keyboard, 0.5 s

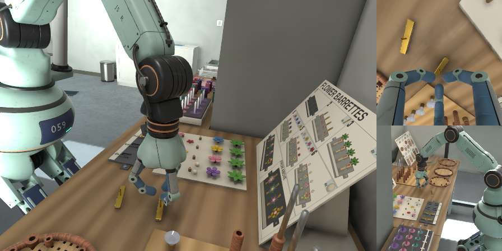R -31 339 387, 1 100 -1, 100 -1 1, 18, tips 0 -17 133, 14 8 132, -15 9 132. Base. Camera 383, 3 41 91, 100 -8 0

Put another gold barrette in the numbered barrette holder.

> f26 w1 e1 x1
